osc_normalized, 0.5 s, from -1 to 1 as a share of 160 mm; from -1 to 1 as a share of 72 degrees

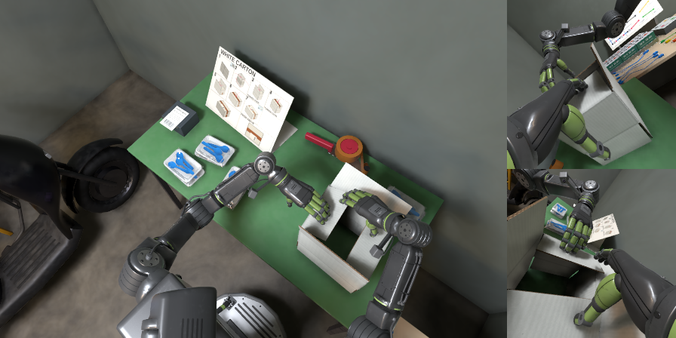R 593 -86 272, 4 19 -98, 16 97 19, 96, tips 14 -21 118, 21 114 119, 4 115 120, -13 116 116, -28 112 96. L 514 47 220, 4 -44 -90, -7 90 -44, 96, tips 15 25 115, 21 -119 116, 5 -120 117, -12 -120 113, -28 -115 94. Base. Camera 159 -150 1311, 29 36 -89, 69 -72 -7

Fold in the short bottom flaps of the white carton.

[0.008, 0.034, -0.265, -0.144, 0.022, 0.004, -1.00, 0.006, -0.003, 0.003, 0.000, 0.015, -0.006, 0.000, 0.008, -0.010, 0.000, 0.009, -0.006, 0.000, 0.009, -0.009, -0.004, -0.009, -0.148, 0.066, 0.007, 0.000, -1.00, 0.000, -0.007, 0.004, -0.001, 0.019, 0.007, -0.002, 0.023, 0.013, 0.000, 0.016, 0.013, 0.001, 0.019, 0.014, 0.000, 0.000, 0.000]
